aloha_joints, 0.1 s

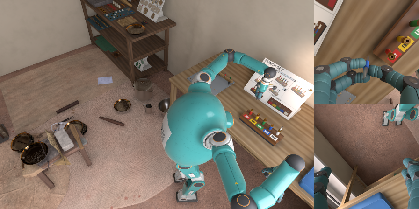R joints 121 120 -97 131 -71 93 125, 277 -402 239, 0 0 -100, 0 100 0, 126, tips 0 -75 146, 12 74 147, -12 74 147. L joints 90 68 -65 103 -87 95 -59, 475 240 185, 3 6 -100, -41 -91 -7, 0, tips 0 10 130, 12 -10 132, -12 -1 127. Torso joints 471. Base. Camera -325 -768 1306, 5 66 -75, 100 -8 0
[1.573, 1.181, -1.143, 1.800, -1.513, 1.665, -1.027, 0.00, 0.000, 0.010, 0.130, 0.012, -0.010, 0.132, -0.012, -0.001, 0.127, 2.106, 2.098, -1.694, 2.295, -1.235, 1.621, 2.174, 1.00, 0.000, -0.075, 0.146, 0.012, 0.074, 0.147, -0.012, 0.074, 0.147, 0.471, 0.000, 0.000, 0.000]

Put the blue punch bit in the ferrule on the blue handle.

[1.618, 1.035, -1.156, 1.726, -1.533, 1.685, -0.954, 0.00, 0.000, 0.002, 0.125, 0.012, 0.001, 0.125, -0.012, -0.001, 0.127, 2.106, 2.099, -1.694, 2.294, -1.234, 1.620, 2.173, 1.00, 0.000, -0.075, 0.146, 0.012, 0.074, 0.147, -0.012, 0.074, 0.147, 0.471, 0.000, 0.000, 0.000]
